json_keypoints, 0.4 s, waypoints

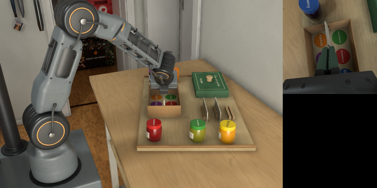R 507 175 82, 26 60 -76, 92 -40 0, 2. Camera 77 -798 613, 29 84 -46, 94 -35 -4
{"arm": {"points": [476.2, 103.9, 173.6, 496.9, 179.7, 82.2, 517.1, 171.0, 82.2]}}

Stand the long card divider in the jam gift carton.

{"arm": {"points": [476.3, 104.3, 170.6, 497.8, 179.6, 79.2, 516.2, 171.6, 79.2]}}
